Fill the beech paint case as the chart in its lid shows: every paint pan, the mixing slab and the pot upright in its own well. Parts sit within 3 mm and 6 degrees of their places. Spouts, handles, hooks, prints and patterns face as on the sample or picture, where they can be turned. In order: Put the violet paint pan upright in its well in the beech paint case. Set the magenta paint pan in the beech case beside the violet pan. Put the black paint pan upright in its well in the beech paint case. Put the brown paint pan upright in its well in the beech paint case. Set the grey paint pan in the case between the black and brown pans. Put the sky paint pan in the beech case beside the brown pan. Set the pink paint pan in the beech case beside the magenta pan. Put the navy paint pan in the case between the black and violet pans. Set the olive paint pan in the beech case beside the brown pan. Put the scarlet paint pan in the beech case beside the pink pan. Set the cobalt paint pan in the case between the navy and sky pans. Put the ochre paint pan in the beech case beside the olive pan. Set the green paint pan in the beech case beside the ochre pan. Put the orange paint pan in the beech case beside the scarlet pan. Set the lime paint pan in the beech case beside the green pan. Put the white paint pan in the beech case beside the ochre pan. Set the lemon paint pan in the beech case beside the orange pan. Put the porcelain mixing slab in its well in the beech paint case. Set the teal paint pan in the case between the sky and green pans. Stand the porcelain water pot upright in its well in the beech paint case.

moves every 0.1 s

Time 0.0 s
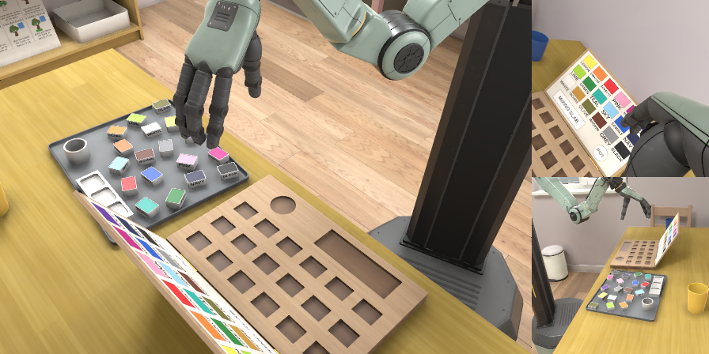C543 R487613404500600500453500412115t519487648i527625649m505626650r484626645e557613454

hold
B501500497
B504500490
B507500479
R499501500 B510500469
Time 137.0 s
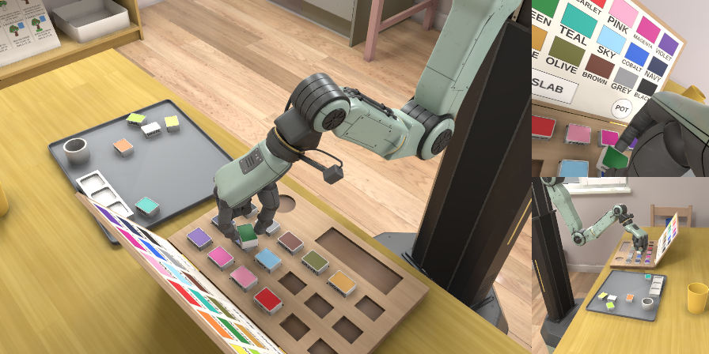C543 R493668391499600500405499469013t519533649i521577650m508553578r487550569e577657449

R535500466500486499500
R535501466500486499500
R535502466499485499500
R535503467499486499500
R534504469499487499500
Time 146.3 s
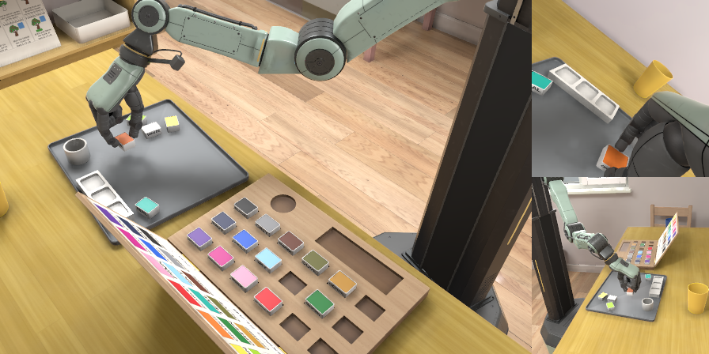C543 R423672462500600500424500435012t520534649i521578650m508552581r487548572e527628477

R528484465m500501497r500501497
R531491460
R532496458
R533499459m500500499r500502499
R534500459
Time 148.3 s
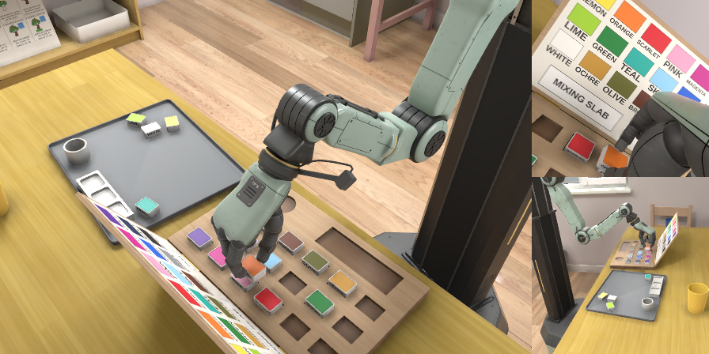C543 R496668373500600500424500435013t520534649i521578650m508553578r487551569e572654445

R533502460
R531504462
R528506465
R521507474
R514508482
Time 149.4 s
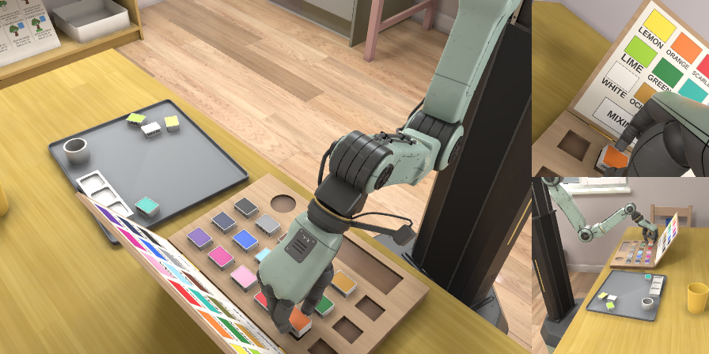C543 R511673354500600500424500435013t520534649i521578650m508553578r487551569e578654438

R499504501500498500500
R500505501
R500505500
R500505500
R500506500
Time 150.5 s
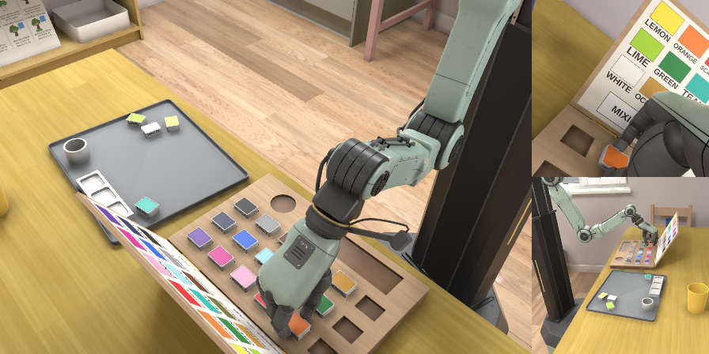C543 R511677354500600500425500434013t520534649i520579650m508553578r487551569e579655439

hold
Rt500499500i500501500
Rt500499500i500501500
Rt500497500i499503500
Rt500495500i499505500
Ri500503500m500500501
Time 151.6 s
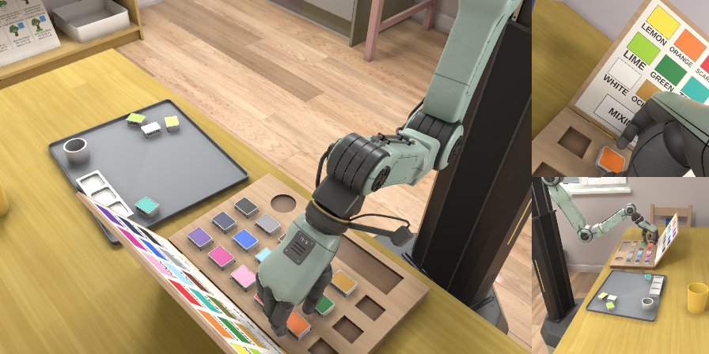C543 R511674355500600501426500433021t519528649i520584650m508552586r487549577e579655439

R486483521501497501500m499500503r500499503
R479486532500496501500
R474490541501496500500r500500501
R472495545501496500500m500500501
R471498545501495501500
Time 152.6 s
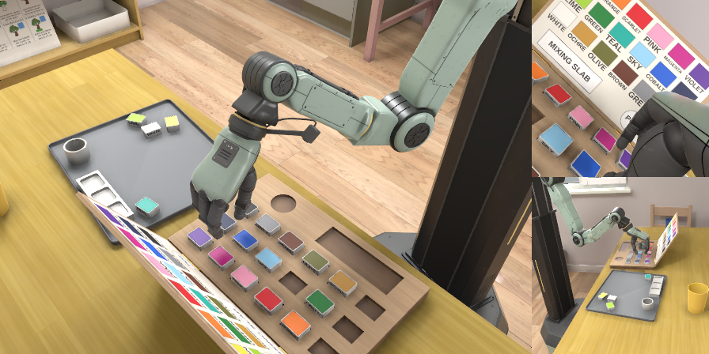C543 R483668398496600503437500422021t519528649i520584650m508552589r487548579e568655453

R471500545501496501500
R472500545501496501500
R472500545501495501500
R471500545501495501500
R471500545502496501500
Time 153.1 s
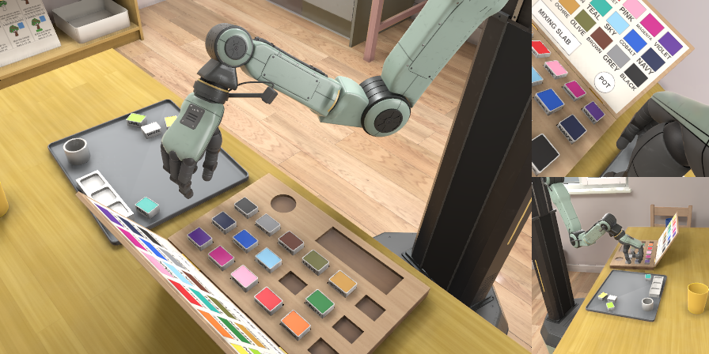C543 R465668425494600503446500416021t519528649i520584650m508552589r487548579e557651461

R472500545502496501500
R472500545501495502500
R471499545501495502500
R471499545501496501500
R471500545501496501500
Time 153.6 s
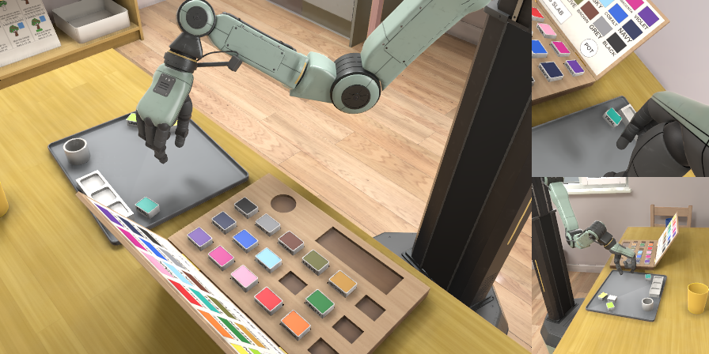C543 R449668450492600504453500412021t519528649i520584650m508552589r487548579e544644471

R472500545501496502500
R472500545501496502500
R472500545501495502500
R472501545501495501500
R473502543501496501500
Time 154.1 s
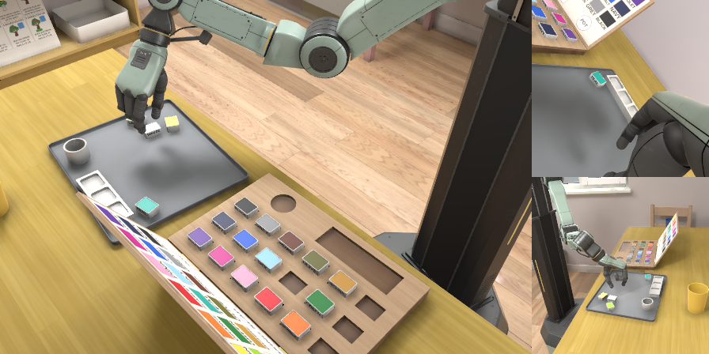C543 R433669475490599504462500408021t519528649i520584650m508552589r487548579e530630483

R476503538501497502500
R480505532501497502500
R483506527501497501500
R485508523501498501500
R489508517501498501500
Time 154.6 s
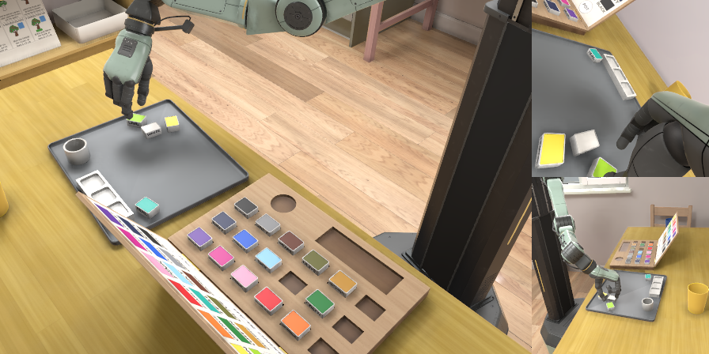C543 R424672490488599504467500406021t519528649i520584650m508552589r487548579e518613493

R495506509
R499503502
R500502499500500501500
hold
hold
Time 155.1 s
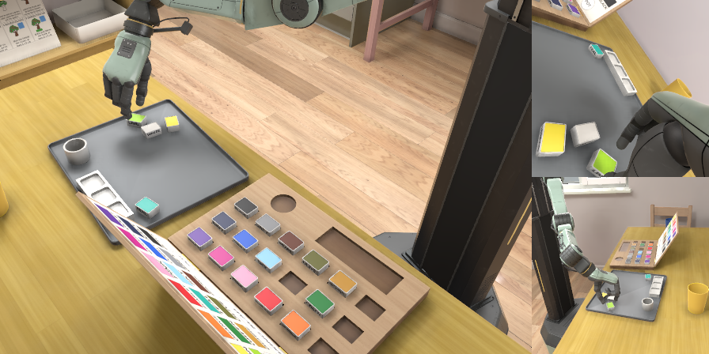C543 R422674492487599504468500405021t519528649i520584650m508552589r487548579e516609495

hold
R501506500
R501512500
R501513500
R500511500
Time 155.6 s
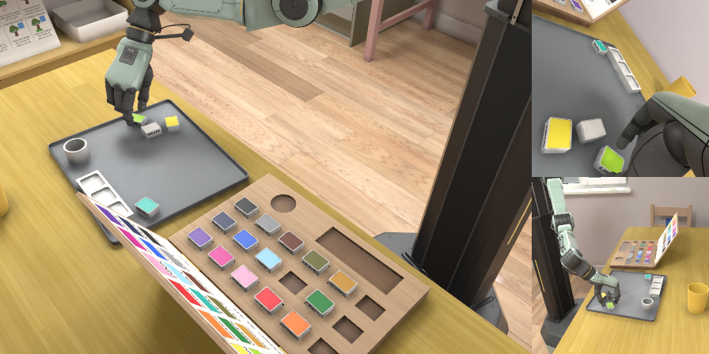C543 R422679492487599504468500405021t519528649i520584650m508552589r487548579e516608495

R500508500
R500504500
hold
hold
Rt500503500i500497500
Rt500506500i500494500
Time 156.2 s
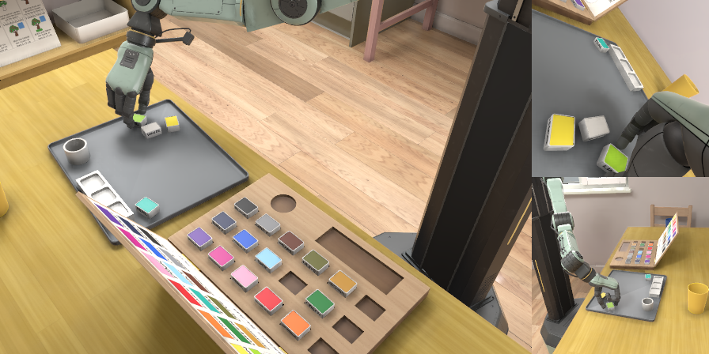C543 R422680492487599504468500405020t519528649i520584650m508552589r487548579e516607495

hold
Rt500505500i501494500
Rt500502499i500497499
Rt500505498i501494498m500500498r500500498
Rt501506498i501493498m500500496r500500496
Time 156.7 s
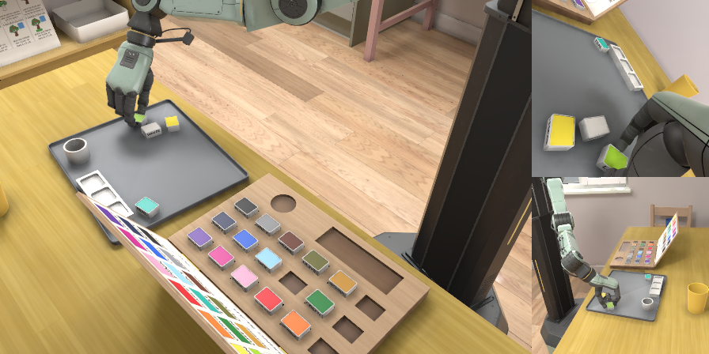C543 R422680492487599504468500405013t519533649i520578650m508552589r487549579e516608495

R500495500t501507499i501494499
R501490499m500500496r500500496
R504486495500501500500m500500496r500500497
R507484490500502500500m500500496r500500497
R510483487500502500500m500500496r500501497
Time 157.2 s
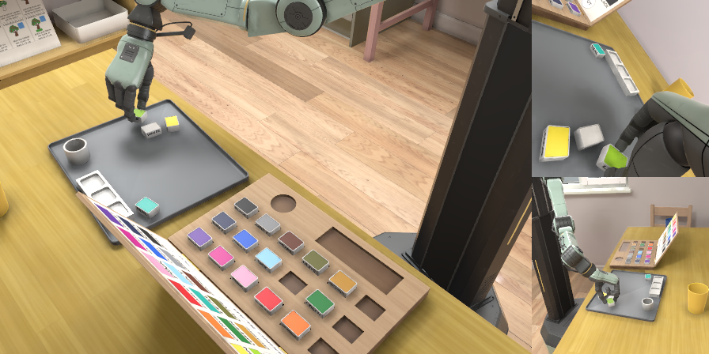C543 R424675490487599505466500406012t520534649i521578650m508552582r487549573e519614493

R514486483500502499500
R517490478500502499500m500501497r500501497
R519491475500503500500
R523494471500503500500
R526497466500503499500r500501499
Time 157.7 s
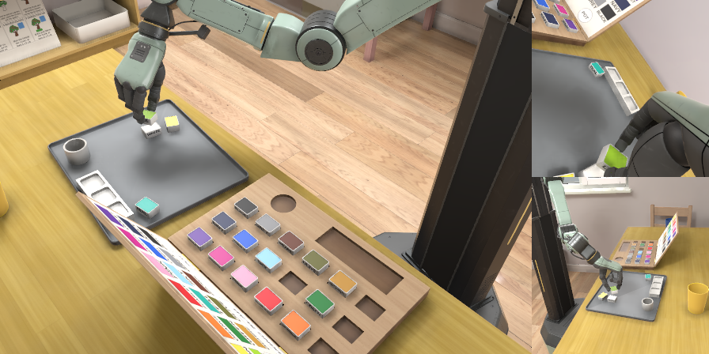C543 R434668478487599506462500408013t520534649i521578650m508553578r487550570e530630485

R529499461499504499500
R531500459499504500500
R532500459500504500500
R532500459500504499500
R531500459499504499500
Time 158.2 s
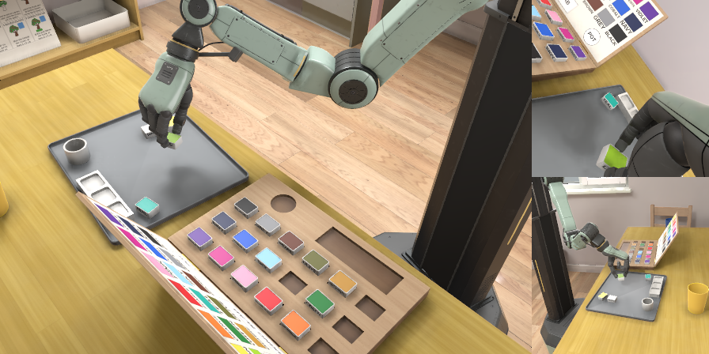C543 R451668456487599507454500411013t520534649i521578650m508553578r487551569e546645474

R531501460499504499500
R531501460500504499500
R532500459500504500500
R532500459500504500500
R532500459500504499500
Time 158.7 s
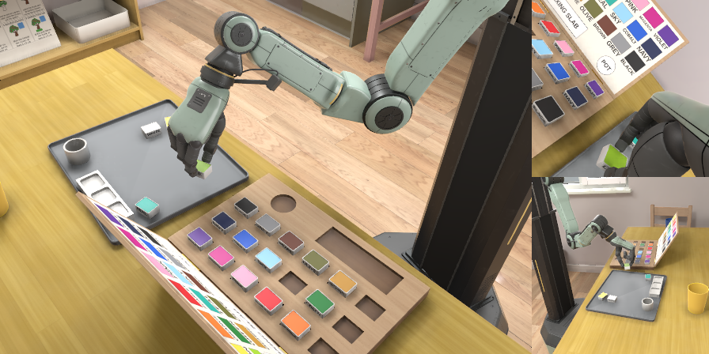C543 R468668434488599508447500415013t520534649i521578650m508553578r487551569e561653464

R531500459499504499500
R531500459499504500500
R531500459500504500500
R532500460500504500500
R532500460499504500500
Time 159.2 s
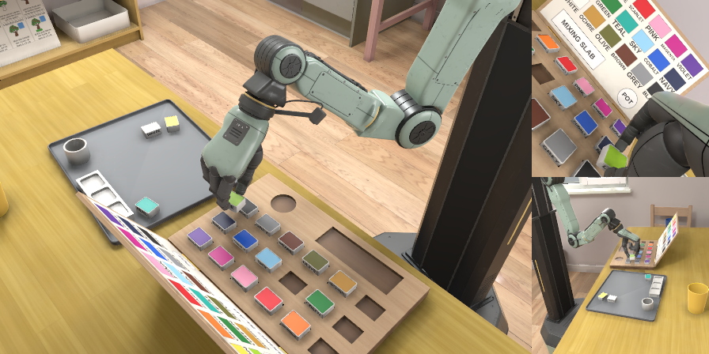C543 R486668411488599509440500420013t520534649i521578650m508553578r487551569e574657458

R531500459499504500500
R531500459500504499500
R531500459500504499500
R531500460499504500500
R532500460499504500500
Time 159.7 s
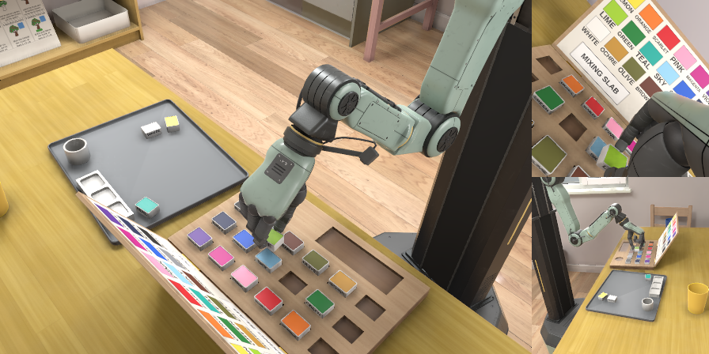C543 R503668389489599510434500425013t520534649i521578650m508553578r487551569e582659453

R532500460500504500500
R531500459500504500500
R531501459499504499500
R531502459499504499500
R530503461500504500500
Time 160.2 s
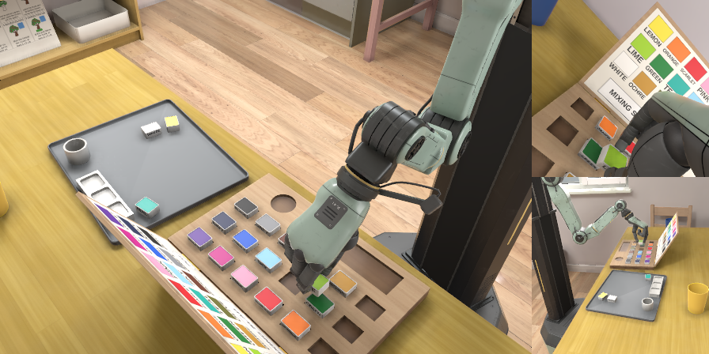C543 R521669367490599510428500431013t520534649i521578650m508553578r487551569e586658445

R529504464500504500500
R523507471499503500500
R516509479
R508508489499501499500
R502505497
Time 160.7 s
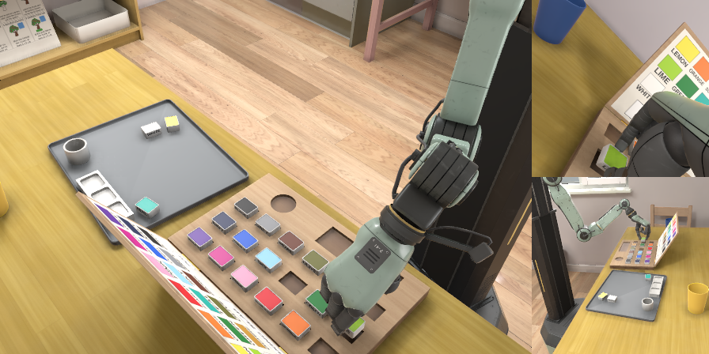C543 R532672353491599511424500435013t520534649i521578650m508553578r487551569e588656438

R500503500500500500500
R500501501
hold
hold
R500502501500499500500
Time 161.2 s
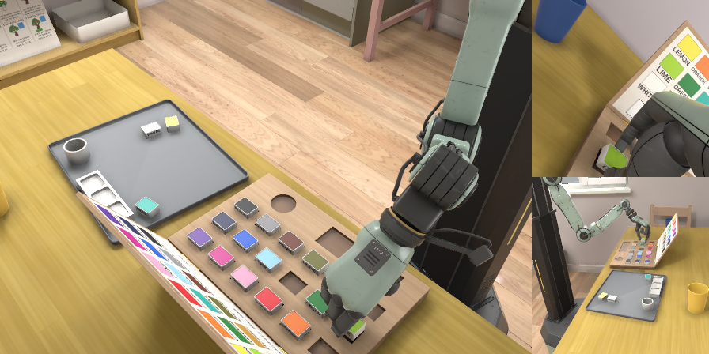C543 R532673353491599511424500435013t520534649i521578650m508553578r487551569e588656439

R500504501
R500504500
R500504500
R500506500
R500506500
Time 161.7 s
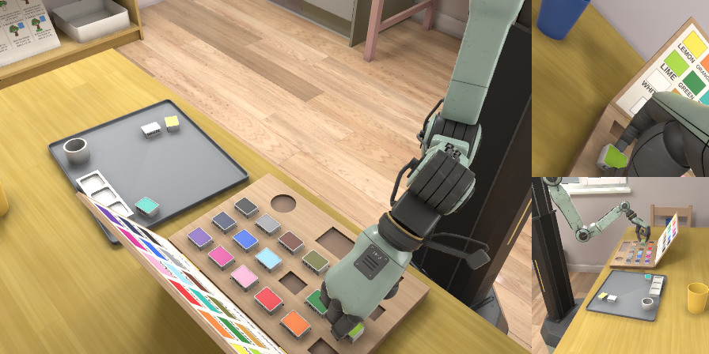C543 R532676353491599511425500434013t520534649i521578650m508553578r487551569e589657440

R500504500
hold
hold
Rt500503499i500497499
Rt500499500i500499500
Ri500501500
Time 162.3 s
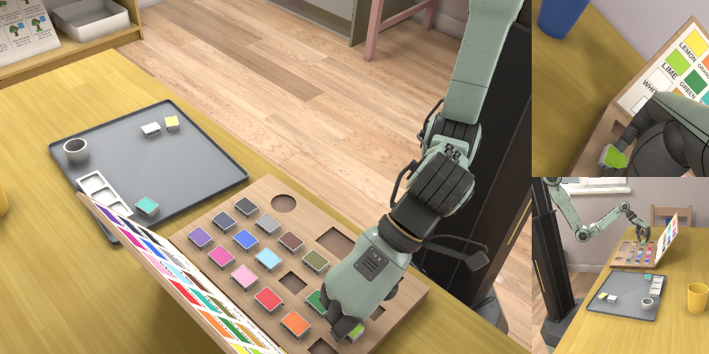C543 R532677353491599511425500434014t520533649i520578650m508553578r487551569e589657440

hold
Rt500499500i500502500
Ri500502500
Rt500495500i499506500m500500501r500500501
Rt500495500i499506500m500501504r500498505
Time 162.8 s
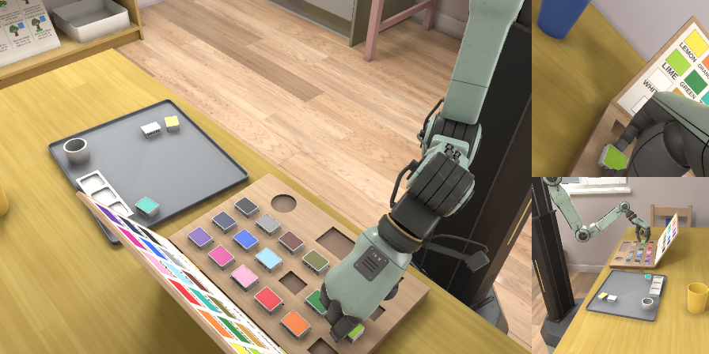C543 R532677353491599511425500434017t519531649i521581650m508553579r487551569e589657440

Rt500495500i499506500m500501505r500498507
Rm500501505r500498508
R500497500m500500503
R500493500m500500503r500500504
R496488506500503500500t500504499i500497499m500498505
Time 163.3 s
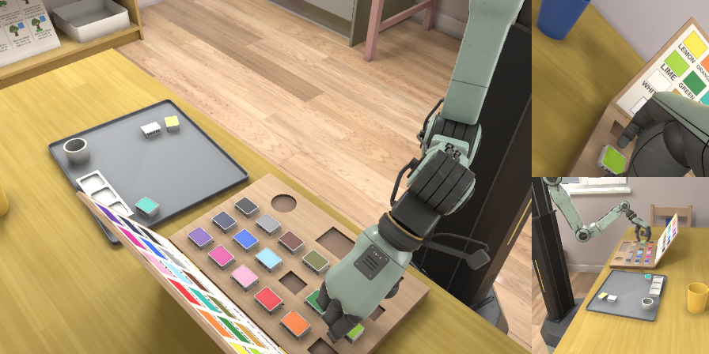C543 R532675353491599511425500434025t519526649i520587650m508554585r487548578e589657440

R489484515500507500500t501509499i501493499m500499501r500501498
R480484525499511500500t500501500i500499500m500499504r500500501
R473488535499514499500t500502500i500498500m500500501r500500499
R469493541500516499500t499496501i499502501m500500503r500499502
R467496543500516499500r500500501
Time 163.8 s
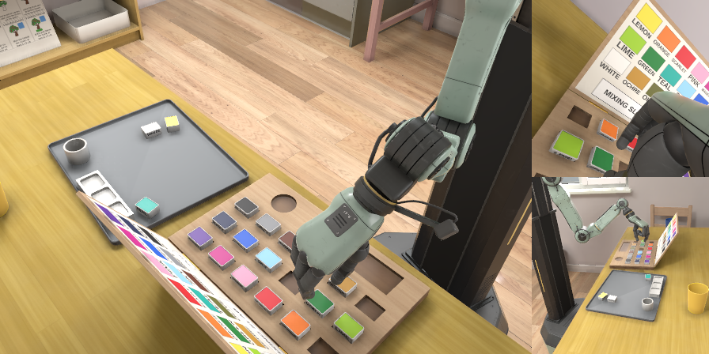C543 R521669368494599511412500452018t520530648i520584650m508552589r487548579e586657442

R467499543499516500500
R467500543499517500500t500499500
R468500543500517500500
R468500543500516500500
R467500543499516500500
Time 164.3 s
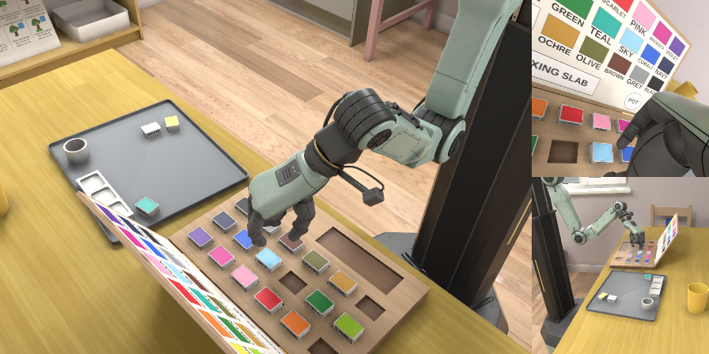C543 R503668391499600509402500481021t519528649i520585650m508552590r487548580e582658448

R467500543499516500500
R467500543500516501500
R467500543500517501500
R467500543499517501500
R467500543499516501500
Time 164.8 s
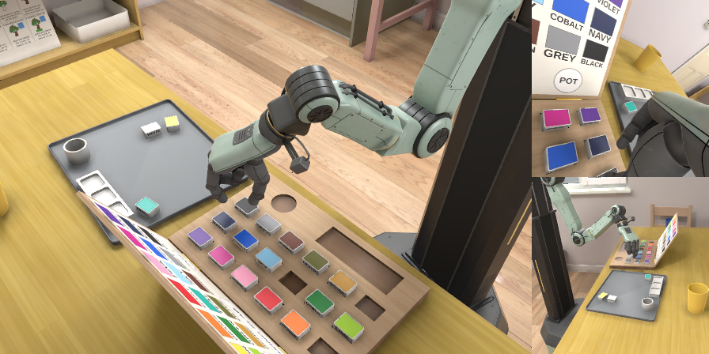C543 R485668415501600507401501512021t519528649i520585650m508552590r487548580e575657451

R467500543500516501500
R468500542500516501500
R468500542500516501500
R467500543499517501500
R467499543499517501500
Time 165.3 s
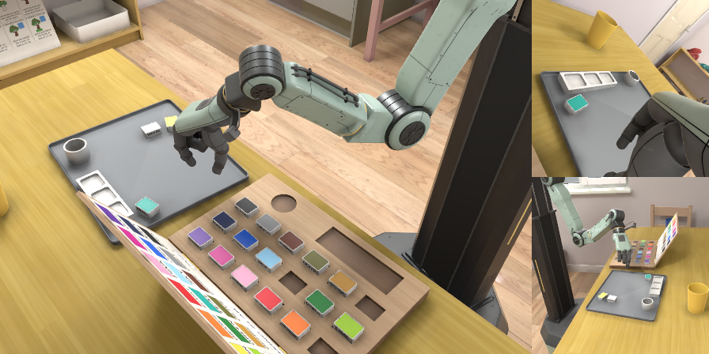C543 R467668439503600504409501542021t519528649i520585650m508552590r487548580e564653454

R467499543500516501500
R467500542500516501500
R467500542500516502500
R468501542500516502500
R468502542500516502500
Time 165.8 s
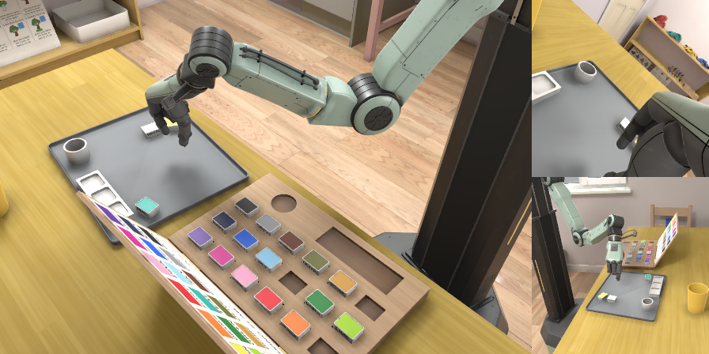C543 R449669462502600501427501568021t519528649i520585650m508552590r487548580e549647458

R468504541500516502500
R470506539500515502500
R475507532500512502500
R482508524500510501500
R489508514500507501500
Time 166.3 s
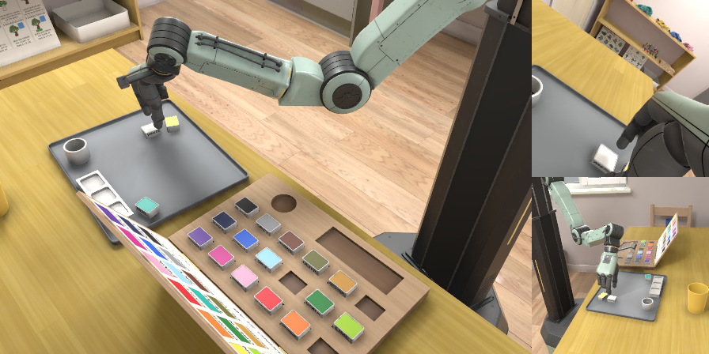C543 R434672482501600500447501585021t519528649i520585650m508552590r487548580e536638464

R495506505
R498503501
hold
hold
R500506499
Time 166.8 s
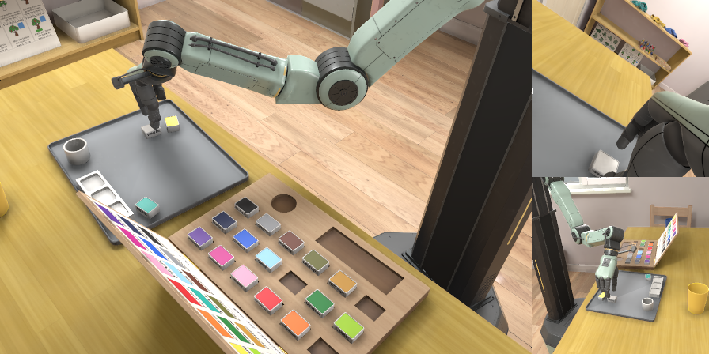C543 R433674483500600500449500586021t519528649i520585650m508552590r487548580e535637464

R499512499500498500500
R500514499
R500512499
R500508500
R500504500
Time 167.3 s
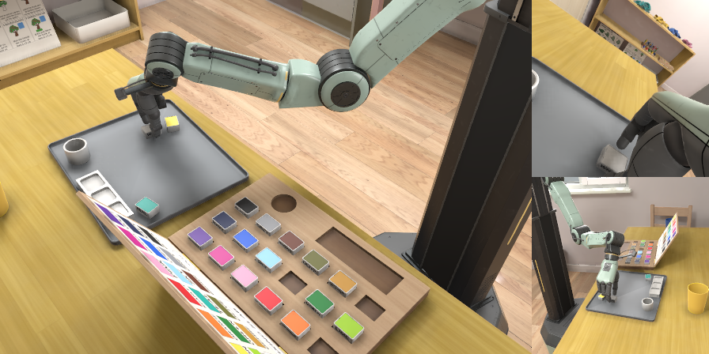C543 R432680483500600500447500585021t519528649i520585650m508552590r487548580e537638464

hold
hold
Rt500503500i500497500
Rt500506500i501493500
hold
Rt500505500i501493500
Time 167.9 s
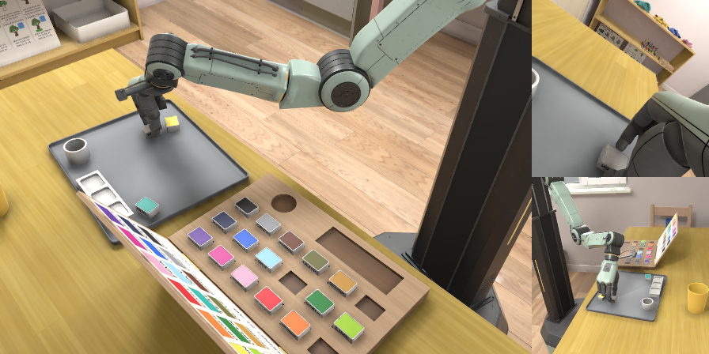C543 R433680483500600500447500585014t519532649i520580650m508552590r487548580e537638464

Rt500501499i500498499
R500501500t501505498i501494498m500500498r500500498
R500500500t501507498i501493498m500499496r500500496
R500495500i501494499
R501489499500499500500m500500496r500500496
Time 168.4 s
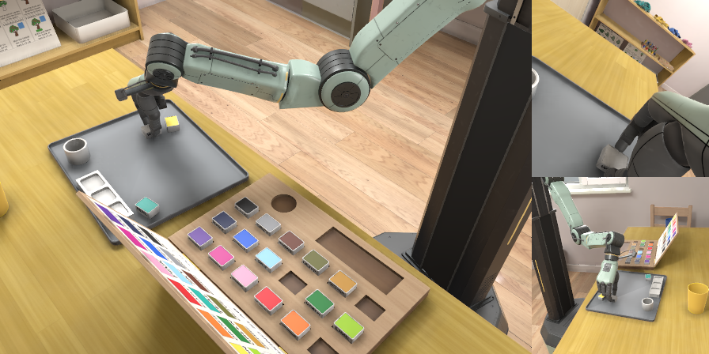C543 R433680483500600500447500585012t520533648i521578650m508552587r487549577e537638464

R507482493500495500500m500500496r500500497
R514477485500491500500t500506499m500500496r500500497
R523478474500487500500m500500496r500500497
R531483465500485500500
R535491461500484500500m500500497r500501497
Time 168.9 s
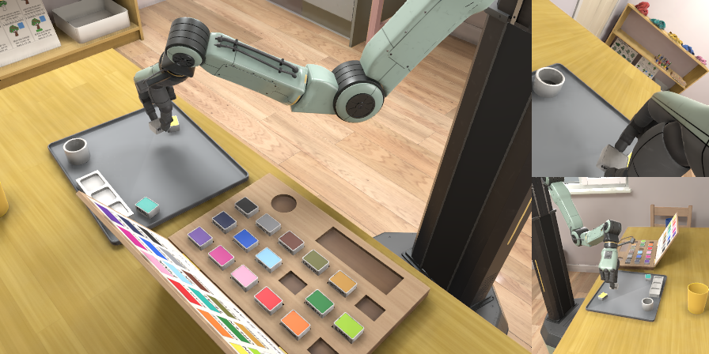C543 R442669472500600500432500574012t519534648i521578650m508552581r487549572e545644462

R536496460500484499500
R537499459500484499500m500501498
R536500459500484499500t501506499r500502499
R537501459499483499500
R537501459499483499500
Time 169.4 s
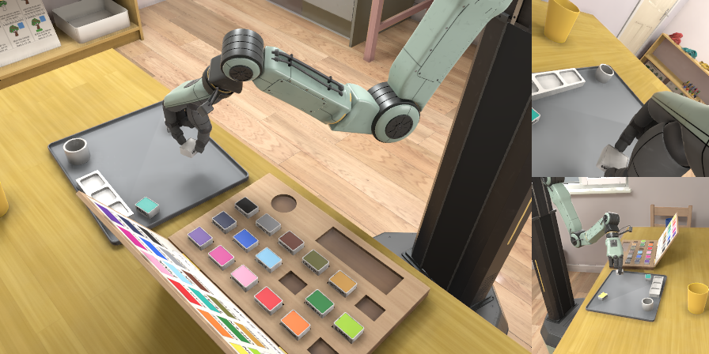C543 R462668450499600501413499550013t519534649i521578650m508553578r487551569e563654458

R537501459499484499500
R536501459499484499500
R536501459500484499500
R537501459500483499500
R537500459499483499500
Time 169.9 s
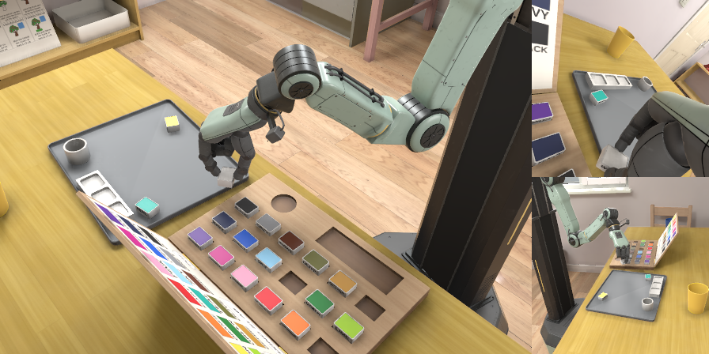C543 R480668431499600501403499524013t520534649i521578650m508553578r487551569e578658457

R536500459499484499500
R536501459499484499500
R537501459499483499500
R537500459499483499500
R537500459499484499500
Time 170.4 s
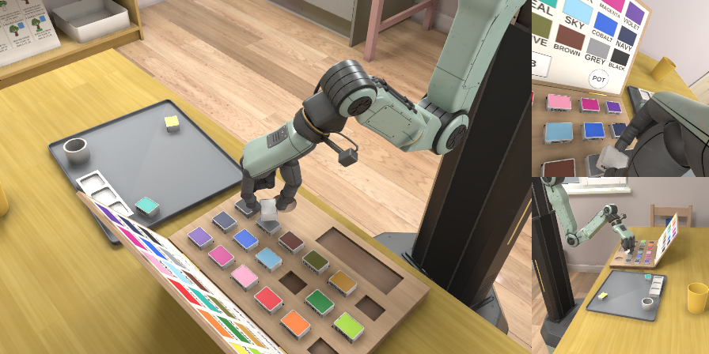C543 R501668409499600501400500493013t520534649i521578650m508553578r487551569e588660457

R536501458500484499500
R536501458500484499500
R537500458499483499500
R537500459499483499500
R537502459499483499500
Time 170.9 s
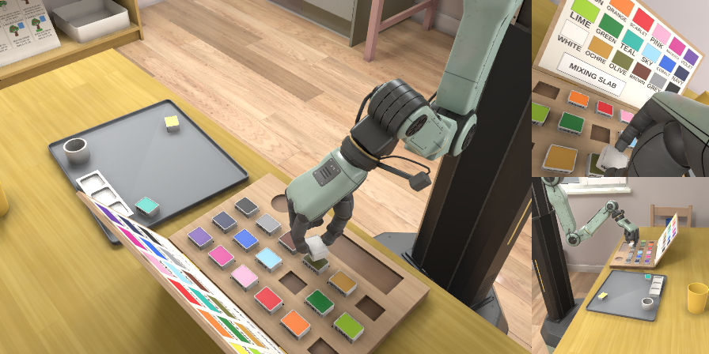C543 R521668386500600501407500463013t520534649i521578650m508553578r487551569e592660455

R536503459499484499500
R534504461499485499500
R532506464499486499500
R525508472499488499500
R516509481499492500500
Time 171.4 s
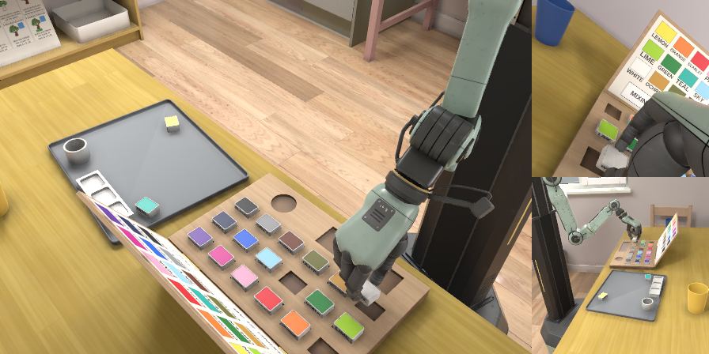C543 R540671365500600501422500438013t520534649i521578650m508553578r487551569e593660452

R508508490499496500500
R503505497
R500502500
hold
hold
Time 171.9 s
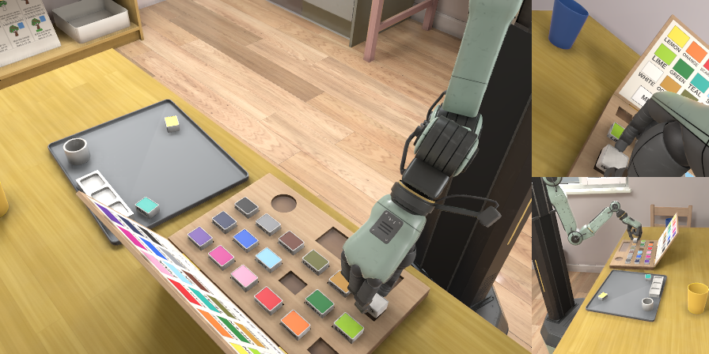C543 R542673363500600500424500435013t520534649i521578650m508553578r487551569e594660452

hold
R499502500500499500500
R499504501500498500500
R499505501
R499504500
R500505500
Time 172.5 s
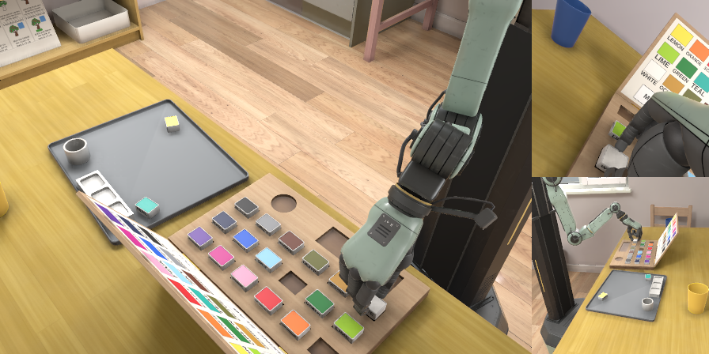C543 R542675363500600500425500434013t520534649i521578650m508553578r487551569e594660453

R500506500
R500505500
hold
hold
Rt501504499i500496499
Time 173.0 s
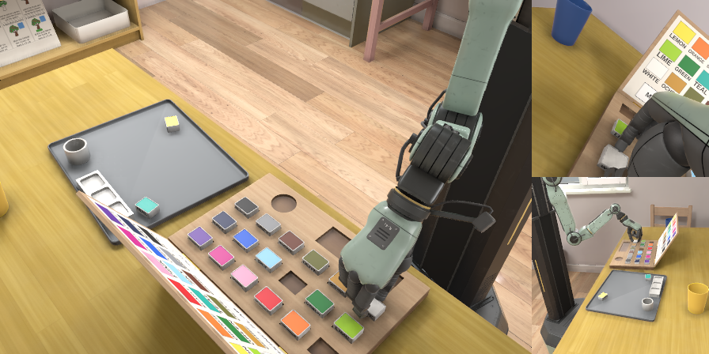C543 R542677363500600500425500434013t520534649i521578650m508553578r487551569e595660454

Rt500501500i500498500
Rt500499500i500501500
hold
Rt500499500i500502500
hold
Rt500497500i500504500
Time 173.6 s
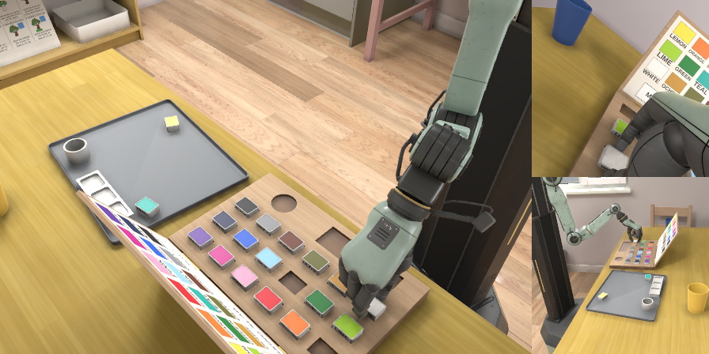C543 R542677363500600500425500434015t520532649i521579650m508553578r487551569e595660454

Rt500495500i499506500
Rt500496500i499506500
Ri499505500
R500499500
R500495501
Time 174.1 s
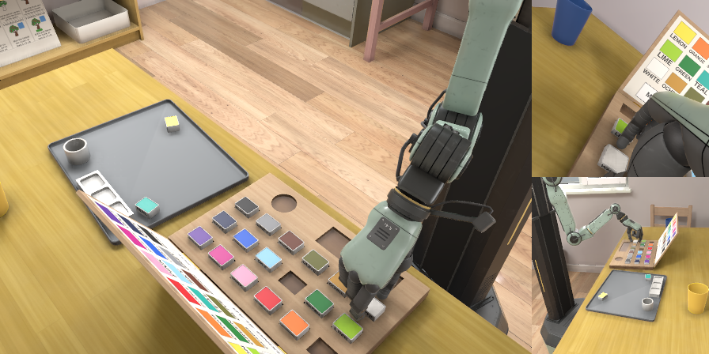C543 R542677363500600500425500434023t519528649i520586650m508553578r487551569e595660454

R499490502t500501500i501500500m500500502r500499502
R492486509500501500500i500498500m500499506r500498505
R485484519500503500500m500500507r500499506
R478486530500504500500m499500507r500499506
R472490537501504500500t500499500m500500503r500499505
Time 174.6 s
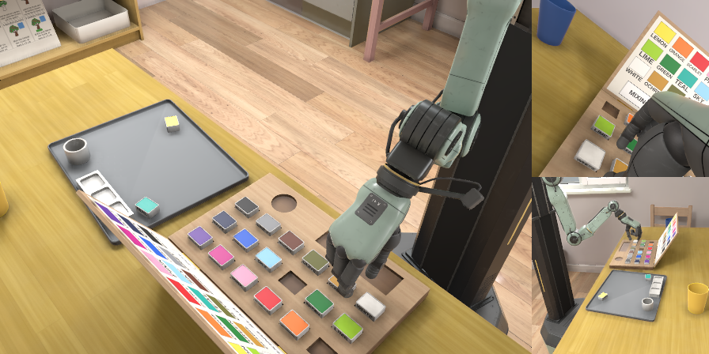C543 R536670371500600500423499436021t520528649i520585650m508552585r487550575e594660455

R469494541501504500500m500500503r500499504
R468498541500504500500m500500503
R468500541500504500500
R468500541501504500500
R468500542501505501500
